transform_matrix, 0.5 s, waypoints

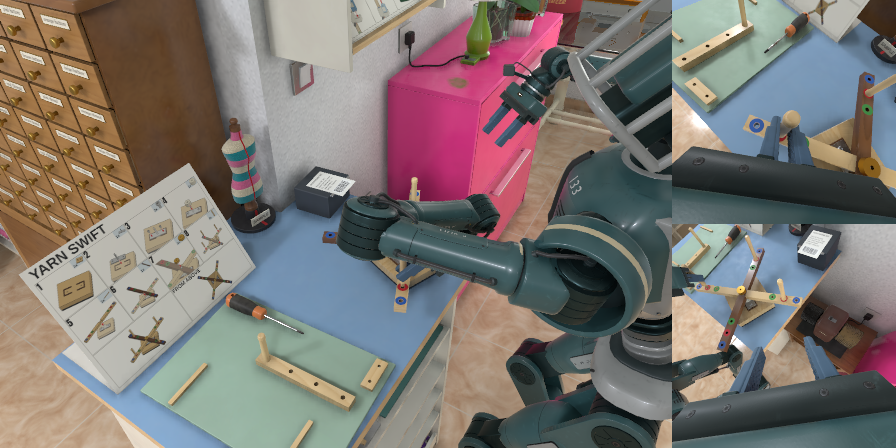R 401 -247 238, 38 52 -77, 81 -59 0, 55. L 382 170 115, 53 43 -73, 63 -78 0, 12. Base. Camera -50 834 909, 52 -57 -64, -77 -64 -6
right matrix: 0.453 0.807 0.379 0.401 0.619 -0.590 0.518 -0.247 0.642 0.000 -0.767 0.238; gripper: 0.055
left matrix: 0.568 0.629 0.531 0.382 0.458 -0.778 0.431 0.170 0.684 -0.002 -0.730 0.115; gripper: 0.012
base: 0.000 0.000 0.000

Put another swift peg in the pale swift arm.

right matrix: 0.452 0.807 0.379 0.401 0.619 -0.590 0.518 -0.247 0.642 0.000 -0.767 0.238
left matrix: 0.568 0.628 0.531 0.381 0.457 -0.778 0.431 0.170 0.684 -0.002 -0.730 0.107; gripper: 0.000
